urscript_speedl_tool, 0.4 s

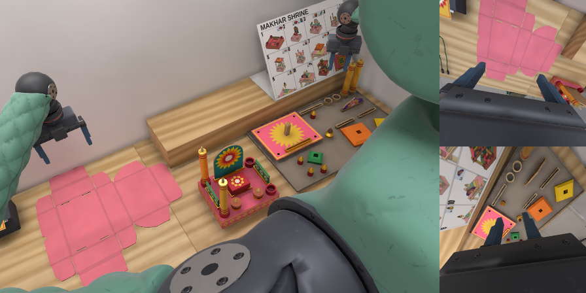R 407 794 1104, 0 100 -1, 98 0 -19, 41. L -453 724 662, 0 100 0, 83 0 56, 110. Base. Camera 1043, -3 74 67, 100 4 0

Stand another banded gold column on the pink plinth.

speedl(in_tool([0.209, 0.122, 0.016, 0.00, 0.00, 0.00]), a=5) # right
rq_move(161) # right
speedl(in_tool([0.000, 0.000, 0.000, 0.00, 0.00, 0.00]), a=5) # left
rq_move(0) # left
set_base([0.000, 0.000, 0.000])
